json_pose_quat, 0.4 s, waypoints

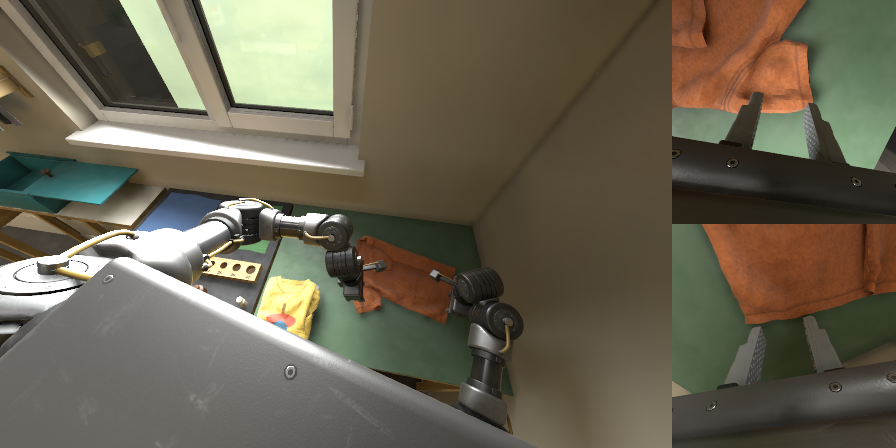R 463 -223 77, 15 -8 -99, 99 -1 15, 40. L 388 50 89, 11 -28 -95, -95 -30 -2, 42. Base. Head 22 53. Camera 119 28 788, 56 23 -80, 38 -93 0
{"right": {"position": [0.463, -0.223, 0.077], "rotation": [0.081, 0.710, 0.699, 0.026], "gripper": 0.040}, "left": {"position": [0.388, 0.050, 0.089], "rotation": [0.083, 0.796, -0.585, 0.128], "gripper": 0.042}, "base": [0.000, 0.000, 0.000], "head": [0.384, 0.925]}

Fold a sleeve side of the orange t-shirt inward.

{"right": {"position": [0.443, -0.223, 0.068], "rotation": [0.063, 0.710, 0.701, 0.008]}, "left": {"position": [0.363, 0.045, 0.072], "rotation": [0.065, 0.697, -0.704, 0.118]}, "head": [0.382, 0.925]}
